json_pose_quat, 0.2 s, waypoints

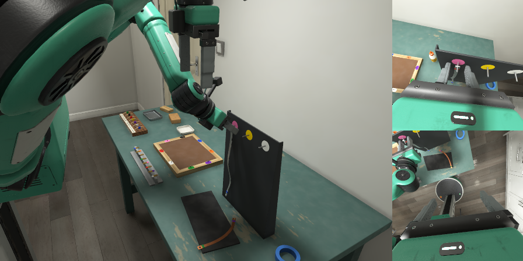R 434 -254 589, 0 0 -100, 0 -100 0, 110. L 637 -42 332, 75 11 -66, 14 -99 0, 36. Camera 254 -740 730, 31 83 -46, 94 -35 0
{"right": {"position": [0.434, -0.254, 0.589], "rotation": [0.001, -1.000, 0.001, 0.001], "gripper": 0.110}, "left": {"position": [0.637, -0.042, 0.332], "rotation": [0.030, -0.908, -0.064, -0.413], "gripper": 0.036}}

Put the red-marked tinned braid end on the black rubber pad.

{"right": {"position": [0.433, -0.254, 0.589]}, "left": {"position": [0.636, -0.041, 0.332], "rotation": [0.027, -0.909, -0.066, -0.411], "gripper": 0.000}}
